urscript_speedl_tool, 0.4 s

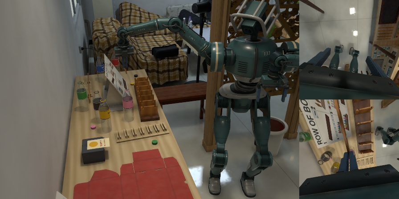R -176 640 1611, -2 100 7, 98 0 19, 5. L 573 697 1231, 0 100 0, -99 0 10, 110. Base. Camera 971, -2 48 88, 100 4 0

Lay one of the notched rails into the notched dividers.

speedl(in_tool([-0.103, 0.121, 0.120, -0.01, 0.07, 0.10]), a=5) # right
rq_move(254) # right
speedl(in_tool([0.000, 0.000, 0.000, 0.00, 0.00, 0.00]), a=5) # left
rq_move(0) # left
set_base([0.000, 0.000, 0.000])
